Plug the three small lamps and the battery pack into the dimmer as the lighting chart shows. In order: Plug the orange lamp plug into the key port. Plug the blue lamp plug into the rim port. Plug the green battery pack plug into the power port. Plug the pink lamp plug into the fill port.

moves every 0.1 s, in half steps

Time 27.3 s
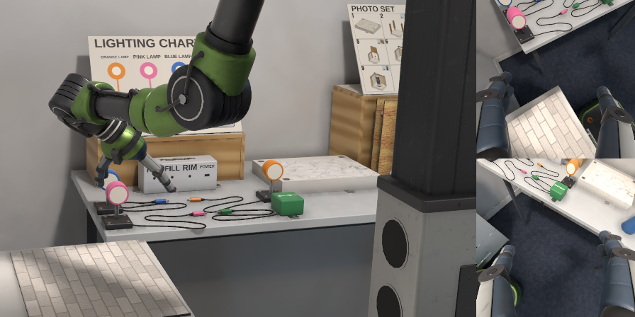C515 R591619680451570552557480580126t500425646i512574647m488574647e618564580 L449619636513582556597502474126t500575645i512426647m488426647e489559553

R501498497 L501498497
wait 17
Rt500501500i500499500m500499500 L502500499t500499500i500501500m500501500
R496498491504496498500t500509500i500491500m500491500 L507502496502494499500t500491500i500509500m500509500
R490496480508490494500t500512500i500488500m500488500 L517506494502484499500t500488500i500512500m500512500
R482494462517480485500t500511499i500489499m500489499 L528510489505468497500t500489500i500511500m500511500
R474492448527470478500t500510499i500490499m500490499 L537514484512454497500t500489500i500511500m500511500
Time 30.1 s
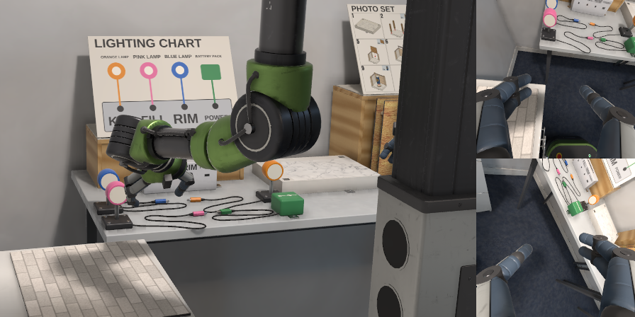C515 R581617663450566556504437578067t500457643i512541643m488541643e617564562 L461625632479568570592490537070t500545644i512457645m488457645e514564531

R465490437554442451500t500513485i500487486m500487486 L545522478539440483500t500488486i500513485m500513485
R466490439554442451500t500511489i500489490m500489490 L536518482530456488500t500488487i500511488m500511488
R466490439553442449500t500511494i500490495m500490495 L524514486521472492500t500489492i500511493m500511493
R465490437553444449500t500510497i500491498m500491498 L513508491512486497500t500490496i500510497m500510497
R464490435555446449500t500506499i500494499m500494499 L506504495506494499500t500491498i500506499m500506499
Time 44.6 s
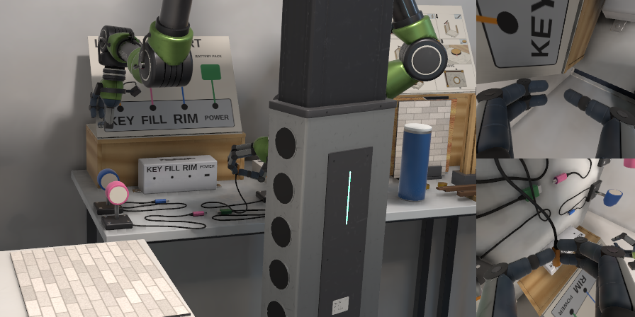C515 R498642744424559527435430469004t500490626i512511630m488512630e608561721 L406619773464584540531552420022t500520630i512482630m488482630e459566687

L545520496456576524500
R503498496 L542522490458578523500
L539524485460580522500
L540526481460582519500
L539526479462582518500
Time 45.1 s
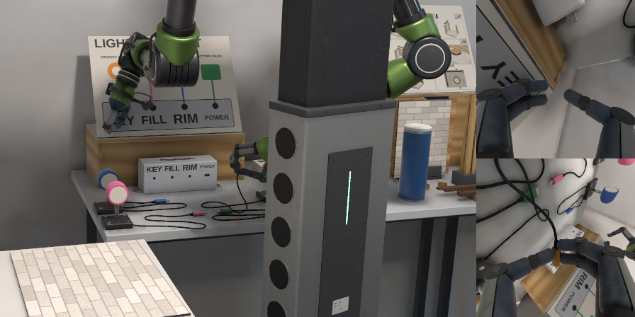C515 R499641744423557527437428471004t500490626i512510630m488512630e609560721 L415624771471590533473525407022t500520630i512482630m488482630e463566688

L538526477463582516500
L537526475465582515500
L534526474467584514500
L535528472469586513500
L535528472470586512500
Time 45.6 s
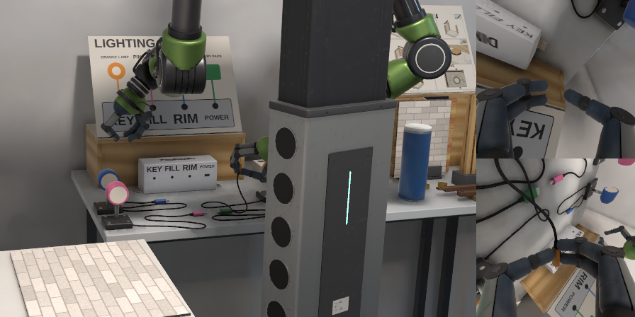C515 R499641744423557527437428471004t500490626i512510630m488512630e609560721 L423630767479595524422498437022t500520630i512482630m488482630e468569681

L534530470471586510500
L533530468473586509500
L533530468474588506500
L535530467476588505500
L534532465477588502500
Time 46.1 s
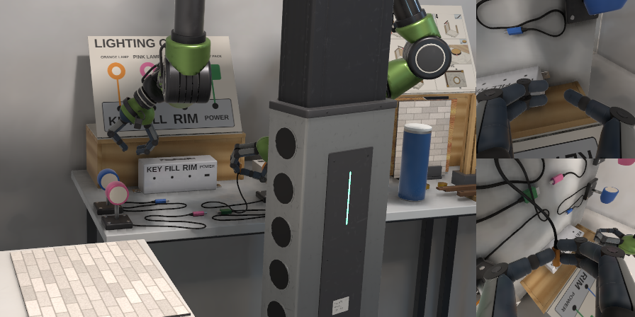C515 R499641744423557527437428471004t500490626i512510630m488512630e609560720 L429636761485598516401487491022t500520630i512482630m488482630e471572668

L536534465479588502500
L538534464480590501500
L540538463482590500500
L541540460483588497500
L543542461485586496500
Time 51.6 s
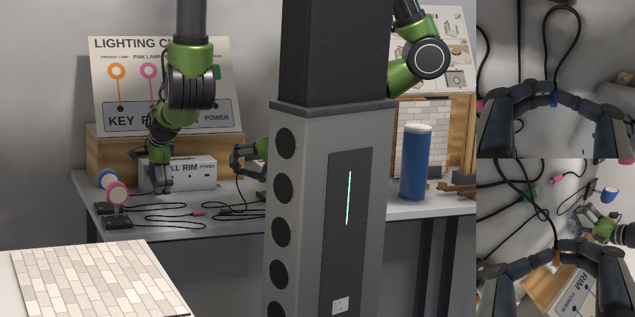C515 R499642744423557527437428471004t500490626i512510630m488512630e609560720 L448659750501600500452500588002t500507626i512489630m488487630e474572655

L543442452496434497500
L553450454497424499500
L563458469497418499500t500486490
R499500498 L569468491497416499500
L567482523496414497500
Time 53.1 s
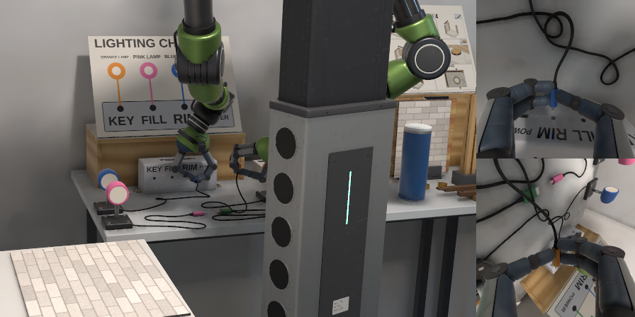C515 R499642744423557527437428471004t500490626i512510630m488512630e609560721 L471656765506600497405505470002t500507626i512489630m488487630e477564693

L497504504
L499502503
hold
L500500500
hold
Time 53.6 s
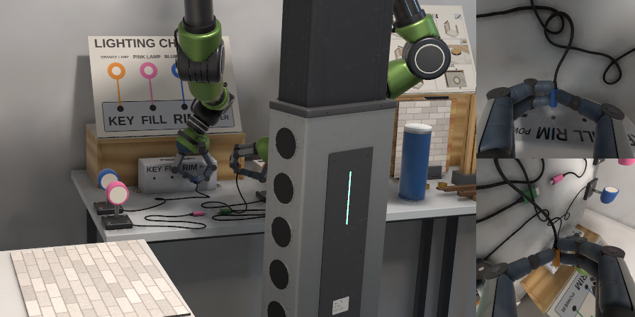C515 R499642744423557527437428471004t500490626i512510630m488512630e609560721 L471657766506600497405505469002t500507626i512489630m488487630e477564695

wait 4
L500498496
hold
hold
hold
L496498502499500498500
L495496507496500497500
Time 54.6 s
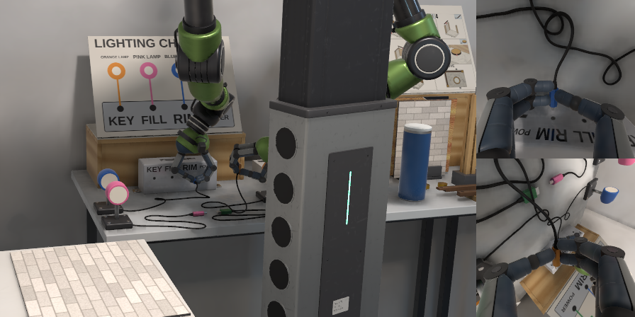C515 R499642744423557527437428471004t500490626i512510630m488512630e609560721 L471657766506600497405505470002t500507626i512489630m488487630e477564695

L494494510495500498500
L494496510495498498500
L495496512
L494498514
L494498514499500498500
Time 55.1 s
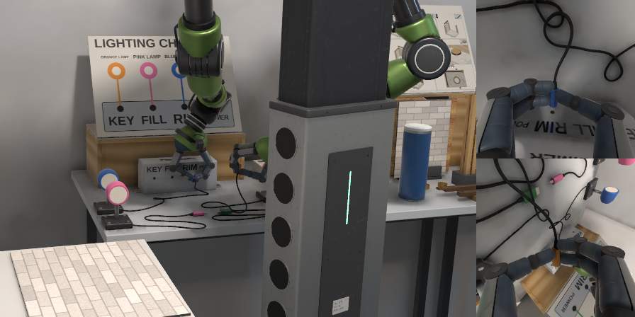C515 R499642744423557527437428471004t500490626i512510630m488512630e609560721 L469656769507600494405505469002t500507626i512489630m488487630e477561701

L495498516
L493498517
L492498520
L491496522
L490496525
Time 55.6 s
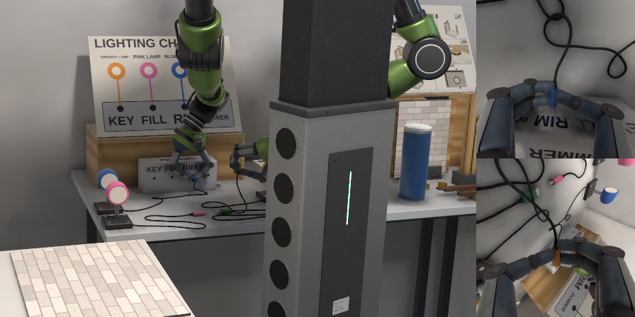C515 R499641743423557527437428471004t500490626i512510630m488512630e609560721 L469657771508599493405506469002t500507626i512489631m488487630e477558706

L490496525
L493498517
L497498508
L498498501
L500498496
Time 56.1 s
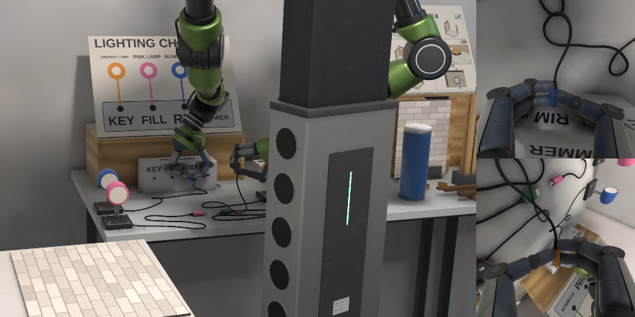C515 R499641743423557527437428471004t500490626i512510630m488512630e609560721 L468657772508600494405506469002t500507626i512489631m488487630e477558706

L501498493
hold
L501498493
hold
hold
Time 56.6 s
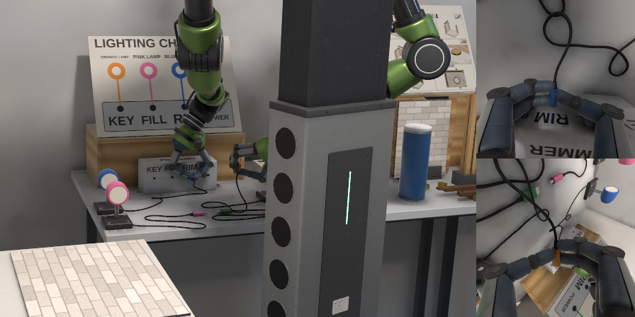C515 R499642744423557527437428471004t500490626i512510630m488512630e609560721 L468656772508600494405506469002t500507626i512489631m488487630e477559705

hold
L502498495t500489492i500511493m500511494
L505498496t500496498i500504498m500504498
Lt500501500i500499500m500499500
L506498495t500502500i500498500m500498500
L506494495t500503500i500496500m500496500
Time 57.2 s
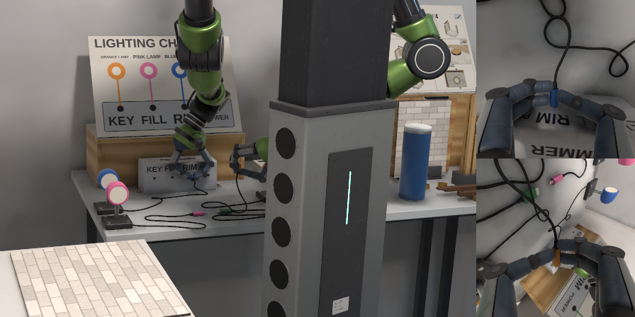C515 R499642744423557527437428471004t500490626i512510630m488512630e609560721 L469656772508599494405506469006t500509626i512488631m488485630e477559705

L505488493t500504500i500495500m500495500
L504476489501500502500t500508501i500495500m500497500
L502466481504500503500t500508502i500496500
L493454472508498507500t500514502i500489500m500491500
L480446459512496512500t500514502i500487500m500488500
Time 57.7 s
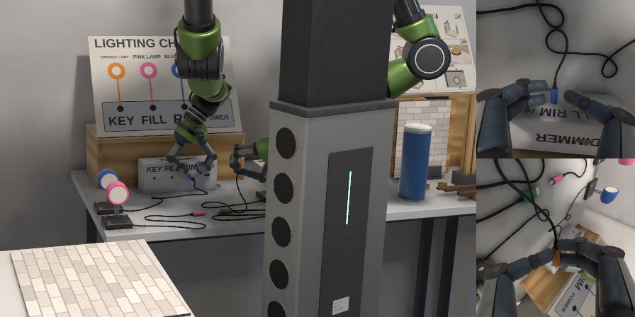C515 R499642744423557527437428471004t500490626i512510630m488512630e609560721 L469650769506600497405504468028t500523629i512478631m488478630e477563697

L458442447520494517500t500511501
L440444436527492523500
L420444428536490527500
L408442421544490534500
L400440415550488538500
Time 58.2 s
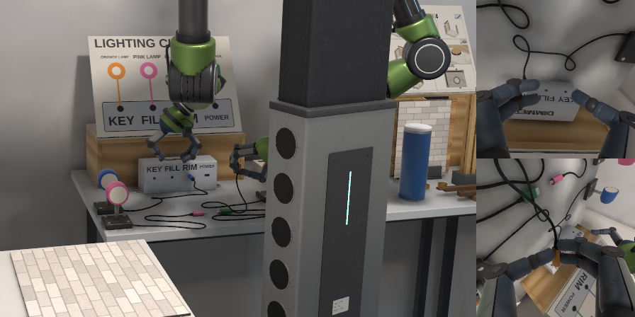C515 R499642744423557527437428471004t500490626i512510630m488512630e609560721 L454638756487597519407495463043t500531629i512470631m488470630e475571670

R499498498 L399440412555488540500
R489500501499500498500 L399440412557486539500
R475504503497498495500 L398440414557488539500
R449510509496496487500 L398440414554488538500
R425516515493492477500 L399442416552490534500
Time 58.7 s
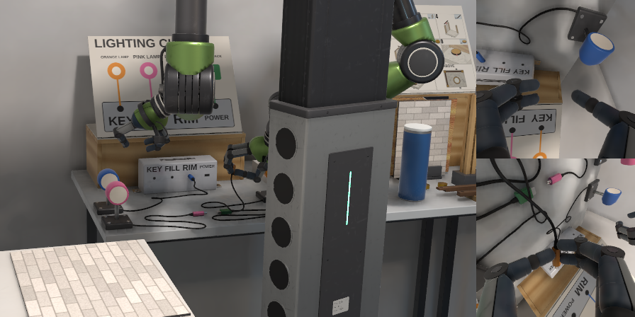C515 R494643745425561525434431471004t500491626i512510630m488512630e605562719 L432626739460576551414488451043t500531629i512470631m488470630e475571637

R397522522489486463500 L407446423545492529500
R377524527485480452500 L418454433536494523500
R366526530480476445500 L438464450523496515500
R364524531476474443500 L456476466514498511500
R371522532476474447500 L477488480
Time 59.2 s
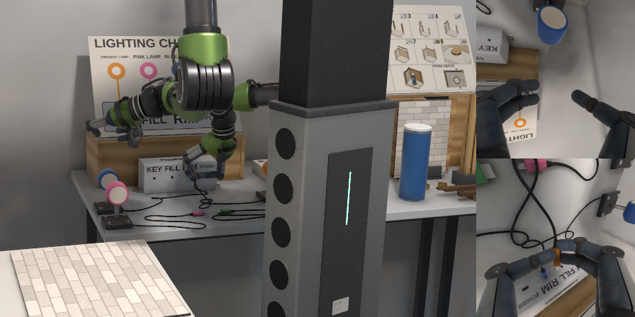C515 R469649750448585506418453467002t500491625i512510630m488512631e569572721 L418617728450559564417488446043t500531629i512470631m488470630e483566622

R383520529479476452500
R399520525482480462500
R414518524485484469500 L502498499
R435520527488488479500
R455520526493492486500
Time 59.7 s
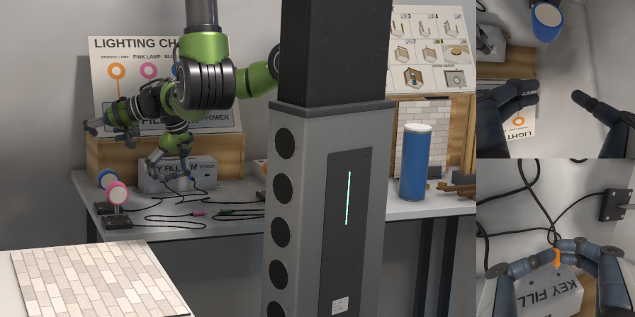C515 R449654755470595490414469460002t500491625i512510630m488512631e531567731 L417617727449558564417488446043t500531629i512470631m488470630e484565621

R475518521
R487512515
R495506509499500498500
R500504504
R499502503500500500500
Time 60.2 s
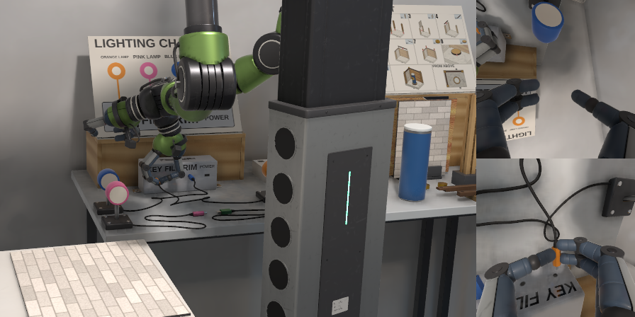C515 R447657758473596488413471460002t500491625i512510630m488512631e522562734 L417617727449558564417488446043t500531629i512470631m488470630e484565621

hold
hold
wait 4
R504498500 L503498501
hold
hold
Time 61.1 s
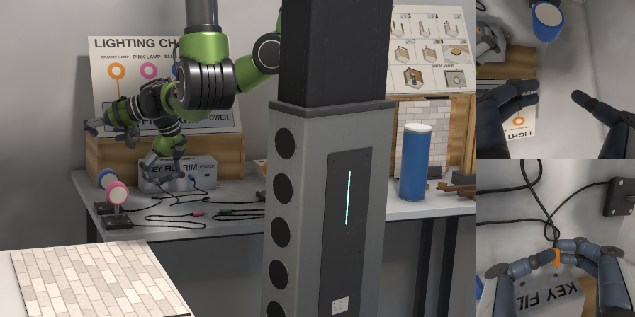C515 R447657758473596488413471460002t500491625i512510630m488512631e522562734 L417617727449558564417488446043t500531629i512470631m488470630e484565621

hold
R502498508493502499500
R501496515487502495500
R499496521
R498498519 L503498501
R497498517497500499500
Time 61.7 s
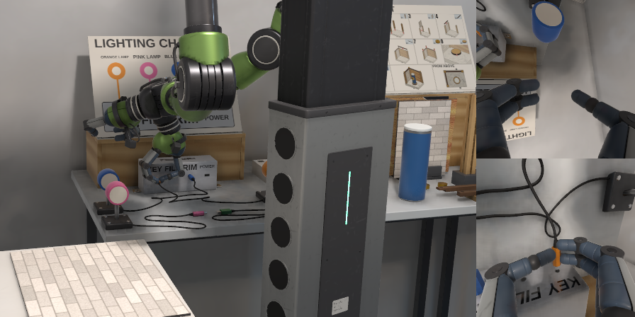C515 R446657761475595483412470462002t500491625i512510630m488512631e518560738 L417617727449558564417488446043t500531629i512470631m488470630e484565621

R497498517
R496498520
R495498522t500513491i500487492m500484490
R493498526
R494498528
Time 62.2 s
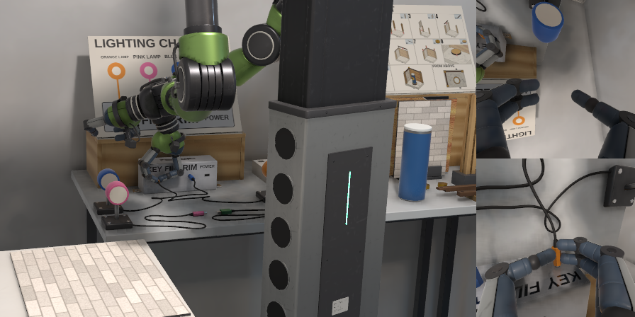C515 R445657763475595482412470462002t500492625i512510630m488512631e515558740 L417616727449557564417488445043t500531629i512470631m488470630e484565621

R493496526
R497498517
R499498512
R502498504
R504498498
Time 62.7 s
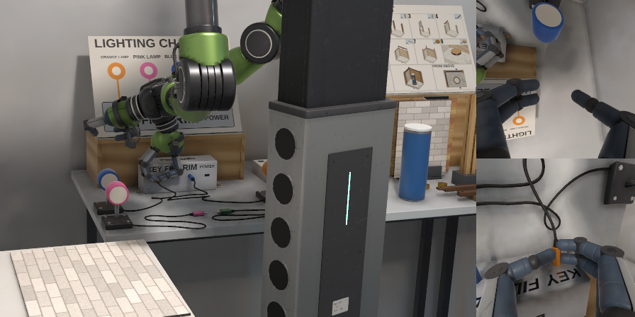C515 R445657764475595483412470462002t500492625i512510630m488512631e515557740 L417616727449557564417488445043t500531629i512470631m488470630e484565621

R505498496
hold
hold
R505498497
hold
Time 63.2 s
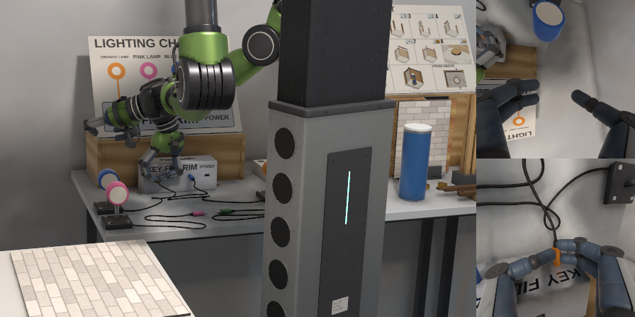C515 R445657764475595483412470462002t500492625i512510630m488512631e516558740 L417617728449558564417488446043t500531629i512470631m488470630e484565621

hold
hold
Rt500507496i500493496m500492496
Rt500500501i500499500m500499500
Rt500498500i500501500m500501500
Rt500497500i500503500m500502500
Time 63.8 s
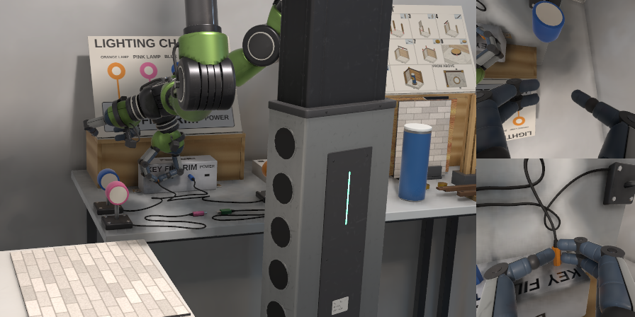C515 R445657764475595483412470462005t500490626i512511630m488514632e516558740 L417617727449558564417488446043t500531629i512470631m488470630e484565621

Rt500496500i500504500m500503499
Rt500495501i500506500m500504499
Rt500495502m500504499
Rt500496502m500502499
R502496499t500497502
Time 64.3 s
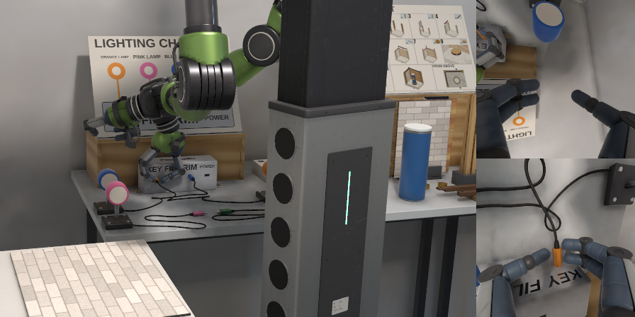C515 R446657763475595483412470462016t500484628i512517630m488518631e516559739 L417617728449558564417488446043t500531629i512470631m488470630e484565621

R503490496t500498502
R505480491t500498501
R509470487501498502500
R519458480503492501500t500495500i500505500m500504500
R532450475507484501500
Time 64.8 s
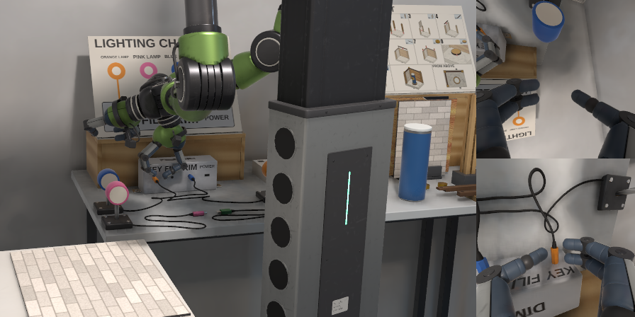C515 R447651761475595483413470460023t500479629i512519630m488520630e521562737 L417617728449558564417488446043t500531629i512470631m488470630e484565621

R548446470509474500500
R564444467512466501500
R580442463515456499500
R592442461517446498500
R600444460519438497500
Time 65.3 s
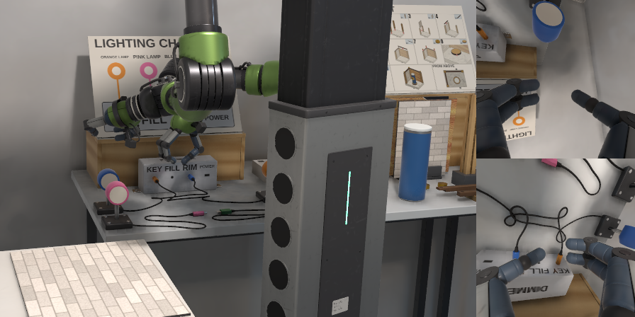C515 R462640754480597486429476434028t500477629i512522630m488522630e540570728 L417617728449558564417488446043t500531629i512470631m488470630e484565621

R604446458521432497500
R608450456521428497500
R609456453520426495500
R610466453520426495500
R611478450517426494500
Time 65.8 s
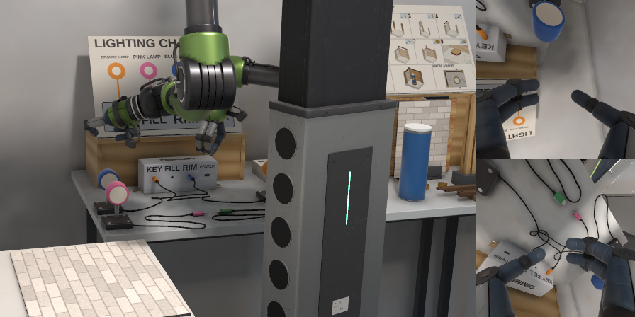C515 R484630745488599492471489405028t500477629i512522630m488522630e568572721 L417617728449557564417488446043t500531629i512470631m488470630e484565621

R606500448516426492500
R596530446513426491500
R569564450512430492500
R535594463510434493500
R505608473508444494500
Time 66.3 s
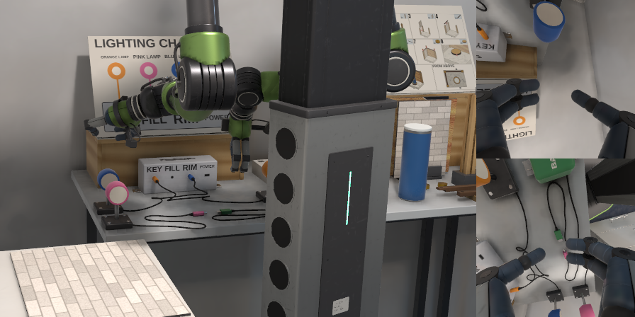C515 R499641735497600498521499402028t500477629i512522630m488522630e589569723 L418616727449557564417487446043t500531629i512470631m488470630e484565621

R487606482506454495500
R480584486503468496500
R482556491501482497500
R488532495
R494518496
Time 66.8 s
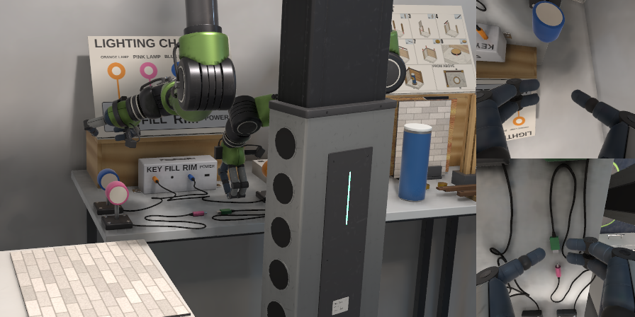C515 R496655733500600500539500408028t500477629i512522630m488522630e584570724 L417617728449558564417488446043t500531629i512470631m488470630e484565621

hold
hold
R500502500
hold
hold
hold
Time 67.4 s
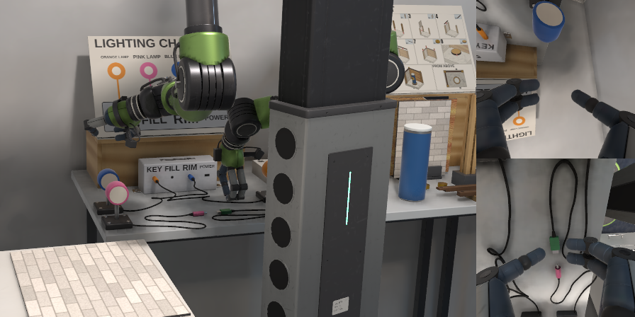C515 R496656733500600500539500408028t500477629i512522630m488522630e583570724 L417616728449557564417488446043t500531629i512470631m488470630e484565621

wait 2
R497510499t500502500i500499500m500499500
R496522500t500508496i500494498m500494498
R494532501t500503499i500498499m500498499
R496536500t500509495i500493497m500493497
R496536500t500500501i500499500m500499500
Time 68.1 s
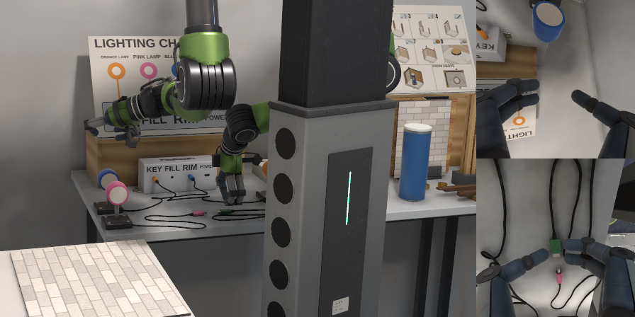C515 R495661733500600500539500408018t500483627i512518629m488518629e580571724 L417616728449558564417488446043t500531629i512470631m488470630e484565621

R498532501t500505498i500495499m500495499
R496522511t500495504i500503503m500503503
R494514519i500503502m500503502
R493510517
R498516510
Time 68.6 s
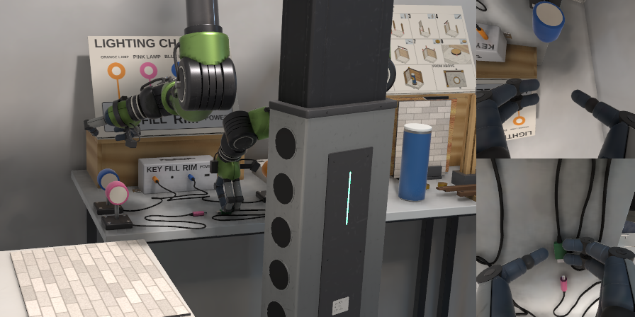C515 R493665735500600499539500408020t500481629i512518629m488519629e577571723 L417616727449557564417488446043t500531629i512470631m488470630e484565621

R501518506t500505500i500497502m500497502
Rt500505500m500497502
Rt500505500
Rt500505500i500498503
Rt500505500i500498503
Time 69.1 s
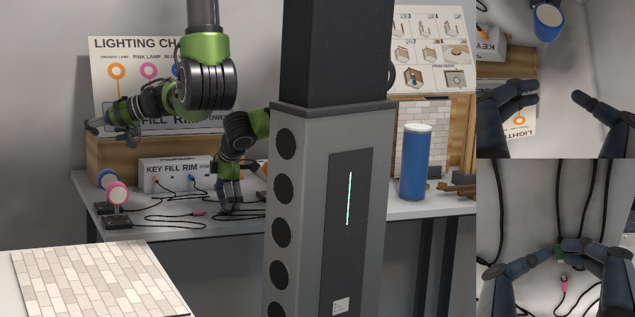C515 R493665735500600499539499408013t500487630i512516628m488518628e577571723 L418616727449557564417488446043t500531629i512470631m488470630e484565621

Rt500505500i500498503m500502503
Rt500505500i500498503
Rt500505500i500498503
Ri500498503m500502503
Rm500503503
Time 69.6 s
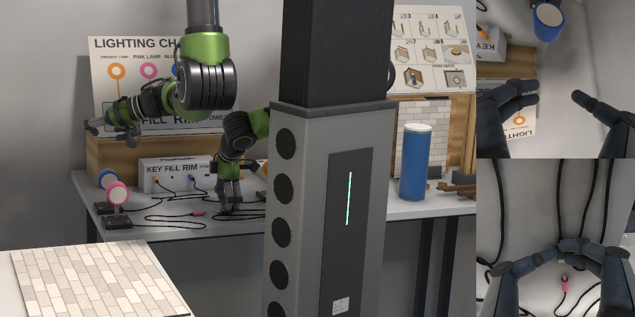C515 R493665735500600499539499408005t500494630i512513628m488519628e577571723 L418616727449557564417488446043t500531629i512470631m488470630e484565621

Rt500503498i500501502m500500502
hold
Rt500503498i500501502m500499502
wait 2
Rt500500499i500502503
Rt500492501i500505503m500500503
Rt500484501i500508503m500502503
Rt500483502i500509504
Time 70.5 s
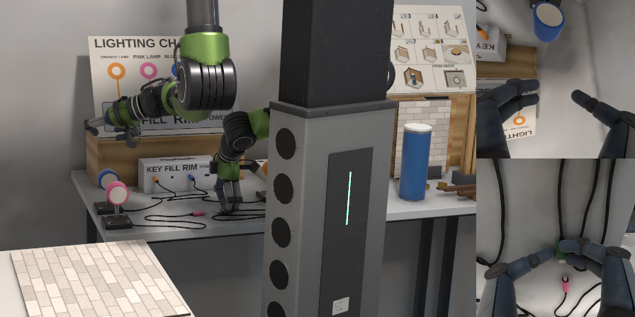C515 R493665736500600499539499408015t500485629i512514626m488520627e577571723 L417616727449557564417488446043t500531629i512470631m488470630e484565621

Ri500511505m500502505
Ri500511505m500502505
Rt500498500i500512506m500502506
Ri500512506m500502506
R503510501i500512507m500502507
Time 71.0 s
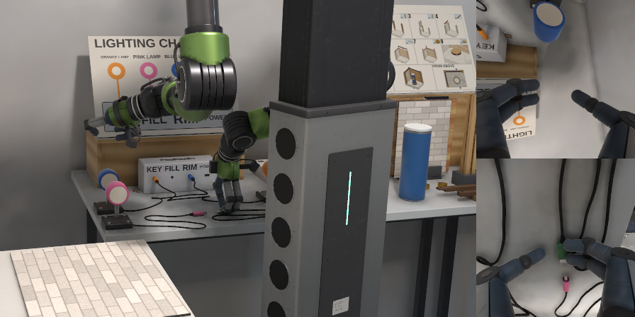C515 R493665736500600499539499408026t500477630i512519628m488521628e577571723 L417616727449557564417487446043t500531629i512470631m488470630e484565621

R503502501i500512507m500503507
R504486500
R504468500
R504458498 L500500500
R501456497i500496498m500500499
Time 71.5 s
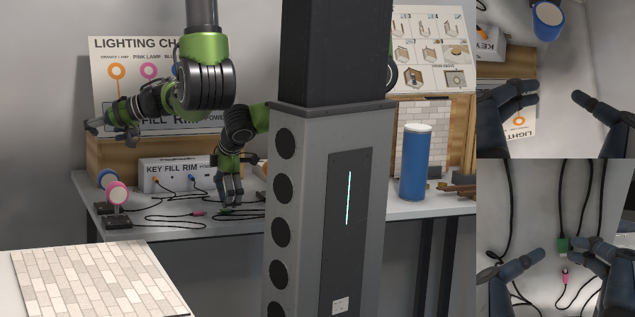C515 R493660736500600499539500408033t500477630i512530634m488524634e579571723 L417617728449558564417488446043t500531629i512470631m488470630e484565621

R501468497i500493497m500499497
R501480497i500493497
R499488498m500499498
R499494498
R499498498
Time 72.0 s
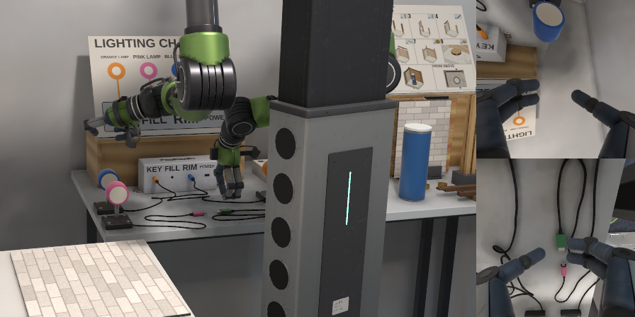C515 R493656736500600500539500408028t500477630i512523631m488522631e581571723 L417616727449557564417488446043t500531629i512470631m488470630e484565621

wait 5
R500500500
hold
hold
R504510494502502499500t500502499i500498499m500498499
R507522488t500508496i500494497m500494497
R509532487t500503499i500498499m500498499
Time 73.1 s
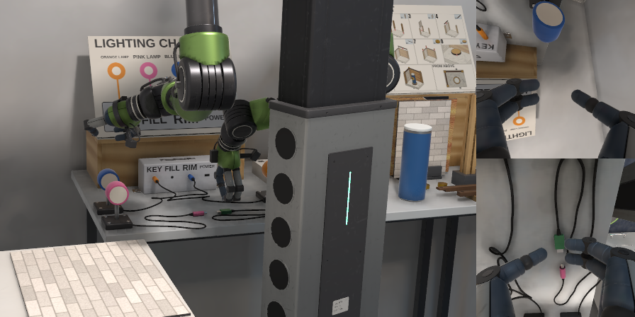C515 R494658734500600500538500407020t500482628i512519629m488519629e580571723 L417617728449557564417488446043t500531629i512470631m488470630e484565621

R506536490500502500500t500508496i500494498m500494498
R504536494t500498502i500500501m500501501
R503532496
R502524499i500502502
R502516499m500501501
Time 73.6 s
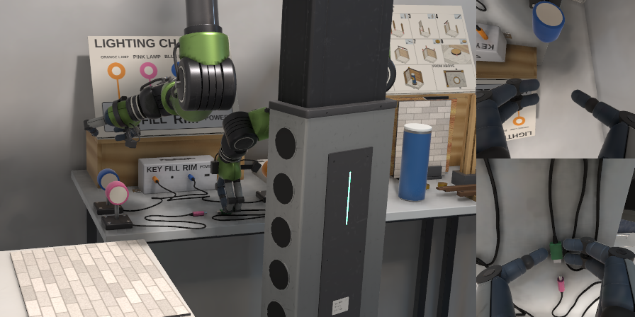C515 R494665733500600500537500407021t500481629i512519630m488519630e578571724 L417617728449558564417488446043t500531629i512470631m488470630e484565621

R500510500
R501504502
R499500507
R497500513
R495500513
